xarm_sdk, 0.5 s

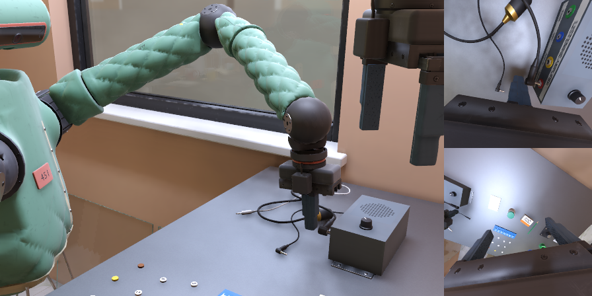R 682 -565 1239, 0 0 -100, 0 -100 0, 110. L 715 -206 952, 8 -6 -100, 76 -64 10, 0. Camera 471 -983 1361, 8 95 -30, 100 -8 0
right.set_servo_cartesian([682.4, -565.1, 1238.9, -179.9, 0.1, 0.0])
right.set_gripper_position(850)
left.set_servo_cartesian([715.4, -205.6, 952.4, 174.4, -0.1, 50.1])
left.set_gripper_position(0)

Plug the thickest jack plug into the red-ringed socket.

right.set_servo_cartesian([681.8, -564.3, 1239.6, -180.0, 0.0, 0.0])
left.set_servo_cartesian([733.1, -219.4, 949.4, 174.4, -0.1, 50.2])
